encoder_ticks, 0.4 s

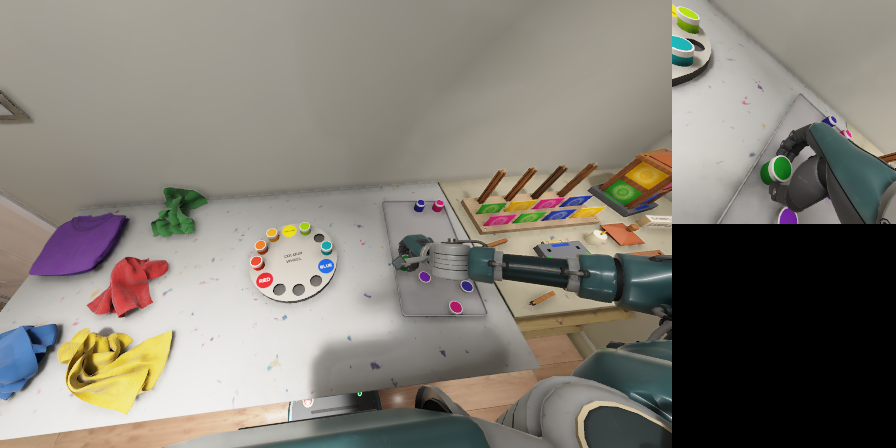R joints 72 76 -112 123 18 -48 83, 430 -261 42, 1 0 -100, 100 -1 1, 34, tips 14 22 124, 24 71 125, 6 70 125, -10 43 56, -22 42 51. Torso joints 740. Base. Camera 126 -13 654, 61 -6 -79, -11 -99 0
2869,2907,772,3452,2250,1505,2996,34,14,22,124,24,71,125,6,70,125,-10,43,56,-22,42,51,740,0,0,2048

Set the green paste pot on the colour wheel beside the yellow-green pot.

2859,2902,771,3446,2238,1508,3006,44,14,17,124,24,77,125,6,76,125,-10,40,62,-21,39,55,740,0,0,2048
